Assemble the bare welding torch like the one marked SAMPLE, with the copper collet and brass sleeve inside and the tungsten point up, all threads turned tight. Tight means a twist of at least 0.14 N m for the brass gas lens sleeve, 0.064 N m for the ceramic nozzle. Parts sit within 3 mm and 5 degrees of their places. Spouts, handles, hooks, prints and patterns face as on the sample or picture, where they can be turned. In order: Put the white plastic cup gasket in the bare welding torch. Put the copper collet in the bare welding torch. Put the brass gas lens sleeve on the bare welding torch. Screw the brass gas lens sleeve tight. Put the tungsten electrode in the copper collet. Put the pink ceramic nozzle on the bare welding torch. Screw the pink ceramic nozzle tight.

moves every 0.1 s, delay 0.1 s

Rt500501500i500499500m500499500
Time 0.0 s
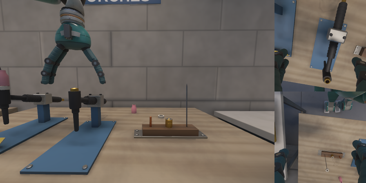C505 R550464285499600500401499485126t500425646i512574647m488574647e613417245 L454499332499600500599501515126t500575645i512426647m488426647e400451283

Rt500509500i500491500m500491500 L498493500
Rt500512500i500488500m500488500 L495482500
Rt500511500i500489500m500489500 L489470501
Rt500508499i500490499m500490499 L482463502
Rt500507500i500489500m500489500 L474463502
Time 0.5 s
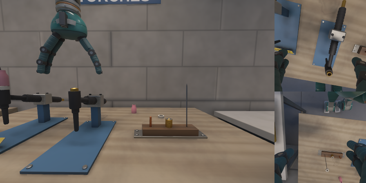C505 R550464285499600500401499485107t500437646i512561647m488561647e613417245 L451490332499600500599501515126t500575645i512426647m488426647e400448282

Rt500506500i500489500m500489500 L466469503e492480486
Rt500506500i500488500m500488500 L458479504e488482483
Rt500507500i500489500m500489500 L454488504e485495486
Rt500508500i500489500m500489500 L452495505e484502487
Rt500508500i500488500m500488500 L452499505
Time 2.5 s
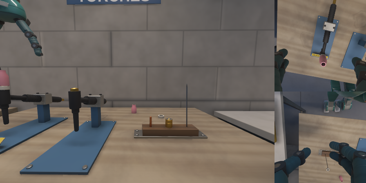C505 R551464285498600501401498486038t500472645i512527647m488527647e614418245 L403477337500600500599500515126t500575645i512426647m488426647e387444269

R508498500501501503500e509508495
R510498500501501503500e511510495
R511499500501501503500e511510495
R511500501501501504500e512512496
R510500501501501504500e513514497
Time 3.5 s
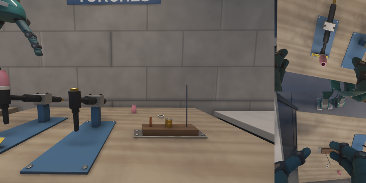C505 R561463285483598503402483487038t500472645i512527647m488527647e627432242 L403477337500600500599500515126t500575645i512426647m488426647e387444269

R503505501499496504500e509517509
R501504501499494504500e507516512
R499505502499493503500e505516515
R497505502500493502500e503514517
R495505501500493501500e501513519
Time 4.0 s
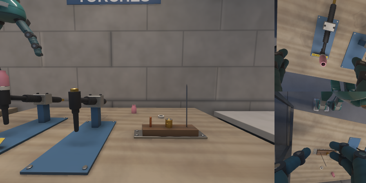C505 R562466286476597500406476477038t500472645i512527647m488527647e631441248 L403477337500600500599500515126t500575645i512426647m488426647e387443269

R493504501500492500500
R492504500499491499500
R492502500500491498500e496505520
R491502500501491498500e494500518
R490501500501491497500e493497517
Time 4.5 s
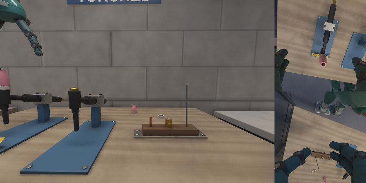C505 R557468286478597496411478461038t500472645i512527647m488527647e630446261 L403477337500600500599500515126t500575645i512426647m488426647e387443269

R491501499501492496500e491495517
R491500499501492495500e491494516
R492500499501493495500e490493515
R493500499502493495500e491492512
R493499498502494495500e491490510
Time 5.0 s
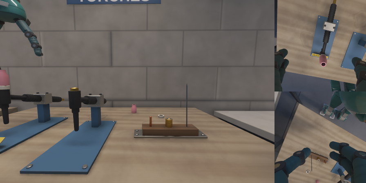C505 R553468286487599495416487447038t500472645i512527647m488527647e625442269 L403477337500600500599501515126t500575645i512426647m488426647e387443269

R494499498502495495500e491490508
R495499499502495495500e492491507
R496498499502495495500e492491506
R497498499502496496500e494492504
R498499499502498497500
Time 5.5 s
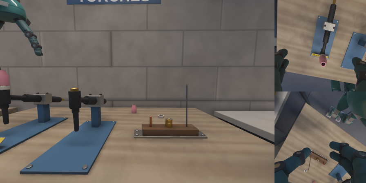C505 R550467285497600498420496440038t500472645i512527647m488527647e620437273 L403477337500600500599501515126t500575645i512426647m488426647e387443269

R498499499501498497500
R499500499501498498500e497495500
R499500500501499499500e498495498
hold
hold
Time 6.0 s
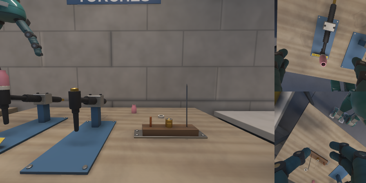C505 R550467285500600500422500438038t500472645i512527647m488527647e619435273 L403477337500600500599500515126t500575645i512426647m488426647e387444269

R500500502
R497504511
R493509523
R489514536500498500500
R485517545500496500500
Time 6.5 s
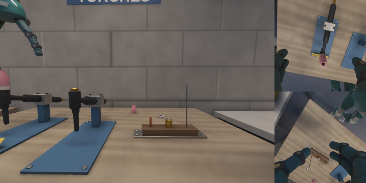C505 R547471294500600500423500437038t500472645i512527647m488527647e616436278 L403477337500600500599500515126t500575645i512426647m488426647e387444269

R484521551500496500500
R484523552500495500500e480505524
R484524552501494500500e479507524
R484524552501493500500e476510526
R484526551501493500500e476512525
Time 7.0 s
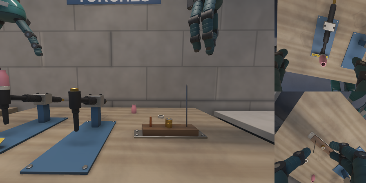C505 R539483322500600499429499429038t500472645i512527647m488527647e605441292 L403477337499600500599501515126t500575645i512426647m488426647e387443269

R483528551501493500500e475514524
R484529550501493500500e472513523
R485530549501493501500
R485532548501493501500
R485535546501493500500
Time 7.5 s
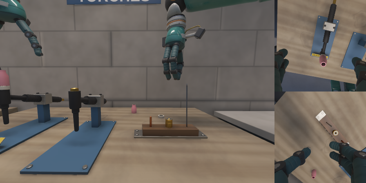C505 R530499349500600499439499420038t500472645i512527647m488527647e590449305 L403477337499600500599501515126t500575645i512426647m488426647e387443269

R486538543501494500500
R487541540501495500500
R490543532501495500500
R492543524501496500500
R495535515
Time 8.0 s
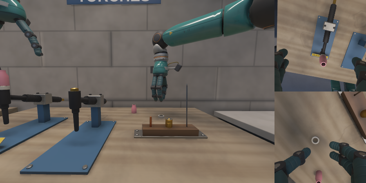C505 R525520367501600499447499415038t500472645i512527647m488527647e576459312 L403477337499600500599501515126t500575645i512426647m488426647e387443269

R498524507
R500511502
R500504500
hold
hold
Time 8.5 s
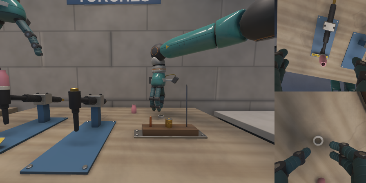C505 R524529370500600500448500415038t500472645i512527647m488527647e572466314 L403477337500600500599500515126t500575645i512426647m488426647e387443269

R504510500500500501500t500504500i500497500m500497500
R508520500t500504499i500496499m500496499
R508522500t500503500i500497500m500497500
R504517500t500505499i500496499m500496499
R501509500t500510497i500492498m500492498
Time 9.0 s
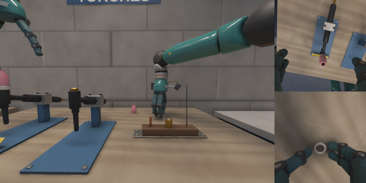C505 R526537370499600500448500415030t500476645i512523646m488523646e574470313 L403477337500600500599500515126t500575645i512426647m488426647e387443269

Rt500500501i500500501m500500501
R501501500i500502501m500502501
Rt500494502i500504501
Rt500503501i500497501m500498501
Rt500504500m500496500
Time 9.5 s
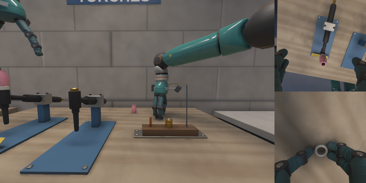C505 R526538370499600500448500415027t500477645i512522646m488521646e574470313 L403477337500600500599500515126t500575645i512426647m488426647e387444269

Rt500505500
Rt500506500i500494500m500495500
Rt500501500i500497500m500498500
Rt500503499i500496499m500497499
Rt500507497i500494498m500494498
Rt500510496i500492497m500493497
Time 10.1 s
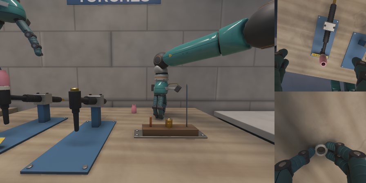C505 R526538370499600500448499415019t500482646i512518647m488518647e574470313 L403477337500600500599500515126t500575645i512426647m488426647e387444269

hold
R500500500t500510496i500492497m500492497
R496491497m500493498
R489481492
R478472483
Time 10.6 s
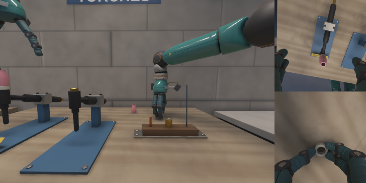C505 R525535369499600500448500415018t500482645i512518646m488517646e574469313 L403477337500600500599500515126t500575645i512426647m488426647e387443269

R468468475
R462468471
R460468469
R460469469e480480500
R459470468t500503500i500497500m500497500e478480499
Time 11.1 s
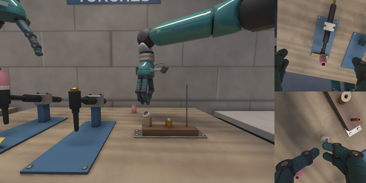C505 R507518355499600500448500415003t500491642i512511644m488511645e570460313 L403477337500600500599500515126t500575645i512426647m488426647e387443269

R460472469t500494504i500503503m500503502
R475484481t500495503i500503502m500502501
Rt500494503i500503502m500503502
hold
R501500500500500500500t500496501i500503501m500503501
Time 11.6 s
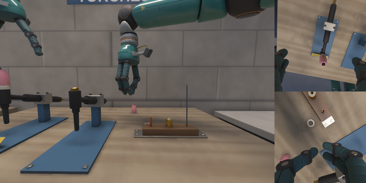C505 R493509345500600500447499415010t500486645i512513646m488513647e561453313 L403477337500600500599500515126t500575645i512426647m488426647e387443269

R502502500500505500500t500489500i500511500m500511500
R505505500500512500500t500489500
R510510500499520500500
R514513500498527500500
R514513500498530500500
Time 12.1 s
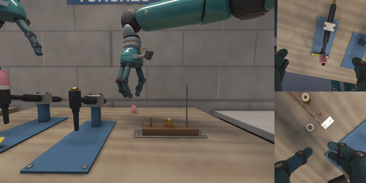C505 R497512344500600499429499429031t500475645i512523647m488523647e563454313 L403477337500600500599500515126t500575645i512426647m488426647e387443269

R512512500499531500500
R511512500499532500500
R510513500498532500500
R512518500498523499500
R515526499499511499500
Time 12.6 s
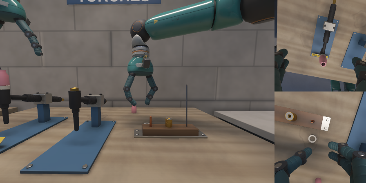C505 R504520344499600495402498482033t500474645i512524647m488524647e571457313 L403477337500600500599500515126t500575645i512426647m488426647e387443269

R514527500500504500500
R510522500
R505513500
hold
R500501500
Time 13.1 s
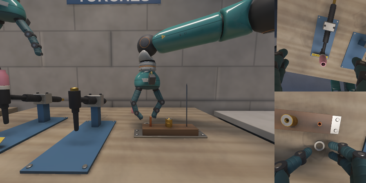C505 R508530344498600495401498486033t500474645i512524647m488524647e575461313 L403477337500600500599500515126t500575645i512426647m488426647e387443269

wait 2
R500505499
R501512497
R501515497
R501514499
R500512500
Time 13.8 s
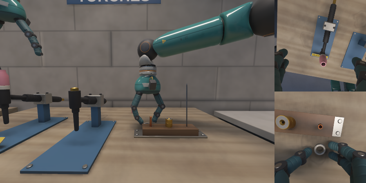C505 R509534343498600495401498486033t500474645i512524647m488524647e575464313 L403477337500600500599500515126t500575645i512426647m488426647e387443269

R500511500
R500507500
Rt500501500
hold
hold
Ri500498500m500499500
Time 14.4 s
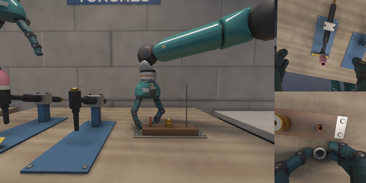C505 R508537343498600496401498486033t500474645i512524647m488524646e575465313 L403477337500600500599500515126t500575645i512426647m488426647e387443269

Rt500504500i500495500m500496500
hold
Ri500495500
Rt500505500m500496500
hold
Rt500505500
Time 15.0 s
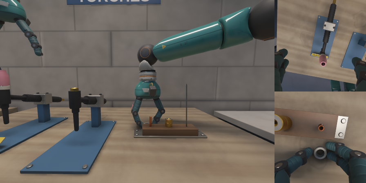C505 R509537343499600496401498486025t500476646i512518647m488520646e575465313 L403477337500600500599500515126t500575645i512426647m488426647e387443269

Rt500503499i500498500m500499500
Rt500505498i500497499m500498499
hold
Rt500505499i500496499m500498500
R499503499m500497500
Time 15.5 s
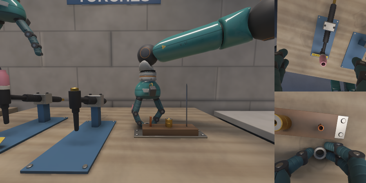C505 R509537343499600496401498486020t500479645i512513645m488518646e575465313 L403477337500600500599500515126t500575645i512426647m488426647e387443269

R499501499
R500500500t500505499
R500498500i500499500
R500494500
R500490500i500498500m500495499
R500493499
hold
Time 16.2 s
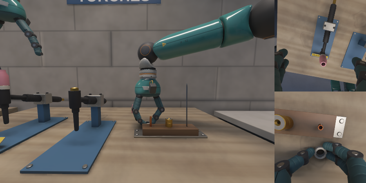C505 R509535343498600495401498486018t500480645i512513646m488519647e576464313 L403477337500600500599500515126t500575645i512426647m488426647e387443269

Ri500499500
Rt500503500i500501500m500496499
R500498501500501501500t500502500m500497499
R500489503496505504500t500501500
R501480505492510508500i500501500
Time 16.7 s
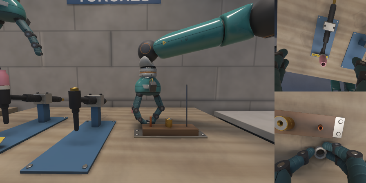C505 R509534343498600495401497486019t500480645i512513646m488519647e576464313 L403477337500600500599500515126t500575645i512426647m488426647e387443269

R502479509489514512500m500498499
R503484513486517514500t500501500i500501501
R504489515485517515500
R503493516486517515500m500497499
R503497516486518515500
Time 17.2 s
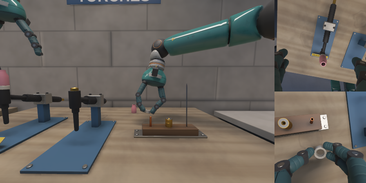C505 R509525348473594478404476516020t500479646i512514646m488519646e581466312 L403477337500600500599500515126t500575645i512426647m488426647e387443269

R504500515486518515500
R504501514486518515500m500498500
R503501513486518514500
R503502512486518514500t500501500
R502502510486518515500m500498500
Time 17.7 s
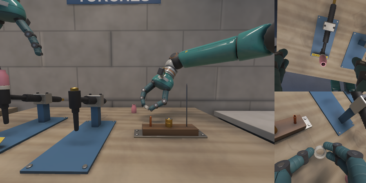C505 R510523357437571470429461558020t500479646i512514647m488519647e586478310 L403477337500600500599500515126t500575645i512426647m488426647e387443269

R502503508486518515500i500501500
R502505506486518515500
R503508504486518515500
R502511501486518515500
R501514499486518514500
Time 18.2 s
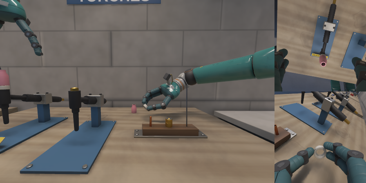C505 R511526361411543482465465587021t500479646i512515647m488519647e595490304 L403477337500600500599500515126t500575645i512426647m488426647e387443269

R501517499486518514500
R500515499488516513500
R501513499490513511500
R501506500494507507500
R500502500
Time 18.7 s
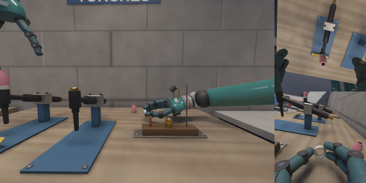C505 R512533361402519502498482598021t500479646i512515647m488519647e603501296 L403477337500600500599500515126t500575645i512426647m488426647e387443269

hold
hold
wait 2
R500501500
R500504500
R500506500
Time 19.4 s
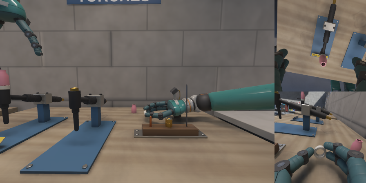C505 R512533361402518502499483599021t500479646i512515647m488519647e602502296 L403477337500600500599500515126t500575645i512426647m488426647e387443269

R499506500
R499505500
R500504499
R501502499
R502501500
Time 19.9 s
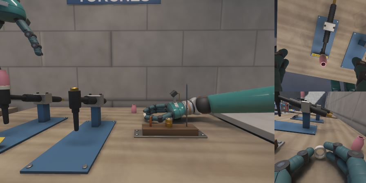C505 R511535361402518502499483599021t500479646i512515647m488519647e601503296 L403477337500600500599500515126t500575645i512426647m488426647e387443269

R503501500
R503502500
R504501500
R504501500
R504501500
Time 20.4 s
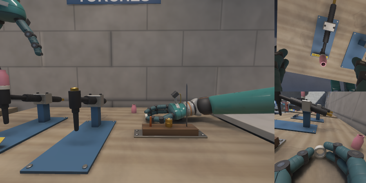C505 R513536361402518502499483599021t500479646i512515647m488519647e602503296 L403477337500600500599500515126t500575645i512426647m488426647e387443269

R504501500
R503501501
hold
hold
hold
